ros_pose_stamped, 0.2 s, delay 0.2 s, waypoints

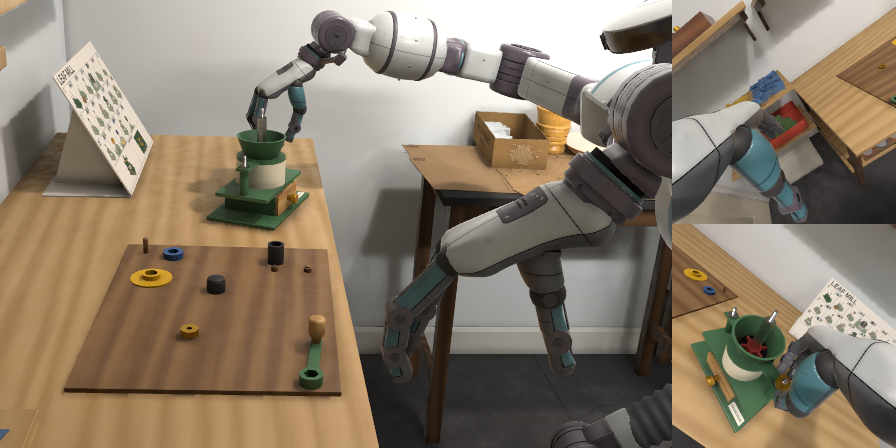R 751 -585 144, 0 -1 -100, 99 17 -1, 29, tips 22 35 152, 33 85 154, 9 84 154. L 546 602 290, 0 0 -100, -100 0 0, 119, tips 21 13 152, 30 -130 154, 6 -130 154. Base. Camera 714 1248 665, -5 -93 -37, -100 4 5
right_pose: {position: {x: 0.7510, y: -0.5852, z: 0.1443}, orientation: {x: 0.645, y: 0.764, z: -0.006, w: 0.003}}
right_gripper: {position: 0.0291}
right_thumb: {thumb_x: 0.0217, thumb_y: 0.0346, thumb_z: 0.1522}
right_index: {index_x: 0.0334, index_y: 0.0846, index_z: 0.1536}
right_middle: {middle_x: 0.0089, middle_y: 0.0836, middle_z: 0.1535}
left_pose: {position: {x: 0.5455, y: 0.6017, z: 0.2898}, orientation: {x: -0.707, y: 0.707, z: -0.001, w: 0.000}}
left_gripper: {position: 0.1190}
left_thumb: {thumb_x: 0.0214, thumb_y: 0.0135, thumb_z: 0.1519}
left_index: {index_x: 0.0299, index_y: -0.1296, index_z: 0.1536}
left_middle: {middle_x: 0.0057, middle_y: -0.1301, middle_z: 0.1545}
base: {forward: 0.0000, left: 0.0000, turn_left: 0.000}

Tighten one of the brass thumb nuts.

right_pose: {position: {x: 0.7517, y: -0.5853, z: 0.1431}, orientation: {x: 0.644, y: 0.765, z: -0.003, w: 0.002}}
right_gripper: {position: 0.0238}
right_thumb: {thumb_x: 0.0217, thumb_y: 0.0365, thumb_z: 0.1533}
right_index: {index_x: 0.0334, index_y: 0.0805, index_z: 0.1542}
right_middle: {middle_x: 0.0089, middle_y: 0.0796, middle_z: 0.1545}
left_pose: {position: {x: 0.5462, y: 0.6021, z: 0.2895}, orientation: {x: -0.707, y: 0.707, z: 0.000, w: 0.000}}
base: {forward: 0.0000, left: 0.0001, turn_left: 0.000}
